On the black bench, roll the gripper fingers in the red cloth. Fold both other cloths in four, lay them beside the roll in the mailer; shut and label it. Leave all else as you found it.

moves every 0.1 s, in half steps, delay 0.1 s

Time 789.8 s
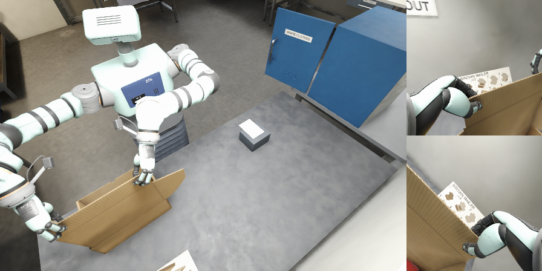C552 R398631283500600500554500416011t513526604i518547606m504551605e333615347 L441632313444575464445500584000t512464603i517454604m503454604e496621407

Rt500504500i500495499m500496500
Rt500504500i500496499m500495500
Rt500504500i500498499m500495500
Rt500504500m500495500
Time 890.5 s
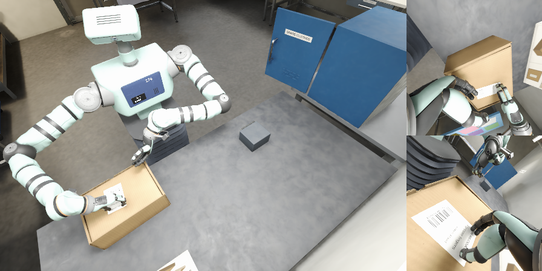C552 R397696317500600500590500545040t512513604i518566605m504566605e322642350 L418673354443497418518402491040t513487604i518435605m504435605e510661418

R491486523
R489494525
R489502523
R494508515
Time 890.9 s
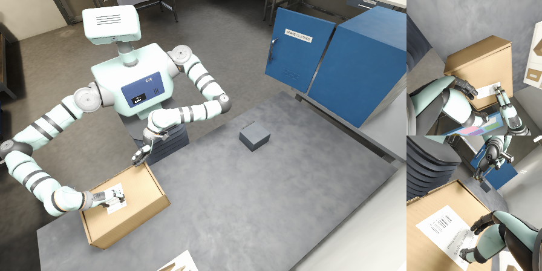C552 R395695321500600500589500545040t512513604i518565605m504566605e318640353 L418673354443497418518402491040t513487604i518435605m504435605e510661418

R499510506i500501500
R502508502
R502504502
R500502504
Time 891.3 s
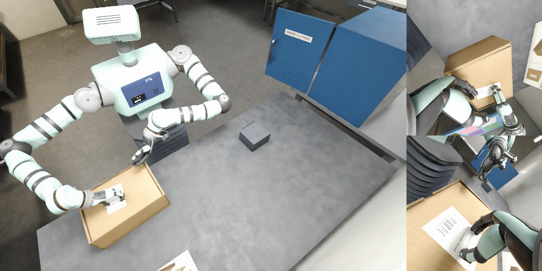C552 R395697322500600500589500545040t512513604i518566605m504565605e318640353 L418673354443497418518402491040t513487604i518435605m504435605e510661418

hold
hold
R500492502m500501501
R500484504
